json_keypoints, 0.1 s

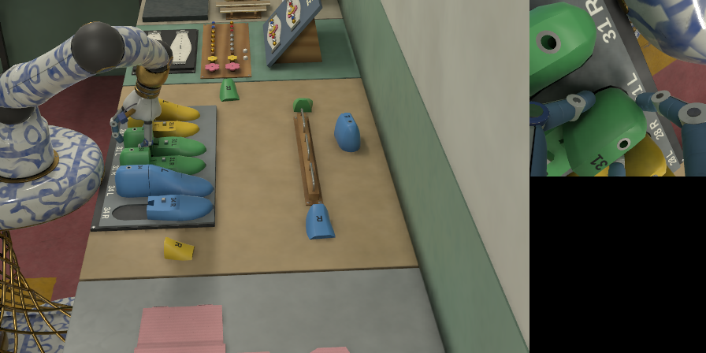R 291 146 44, -32 8 -94, -50 83 25, 50, tips 0 -35 146, 26 15 146, -31 16 146. Base. Camera 586 -1558 1078, 1 83 -56, 100 -3 -2
{"arm": {"points": [330.3, 136.0, 157.3, 309.0, 116.8, 35.5, 273.8, 175.4, 52.8], "thumb": [0.0, -34.8, 146.0], "index": [25.9, 14.9, 145.6], "middle": [-31.1, 16.5, 146.2]}, "base": [0.0, 0.0, 0.000]}

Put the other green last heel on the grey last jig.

{"arm": {"points": [330.1, 136.1, 153.9, 305.4, 123.1, 33.9, 277.6, 169.3, 47.5], "thumb": [-1.0, -19.7, 141.0], "index": [19.8, 11.8, 144.0], "middle": [-13.9, 0.2, 138.2]}, "base": [0.0, 0.1, 0.000]}
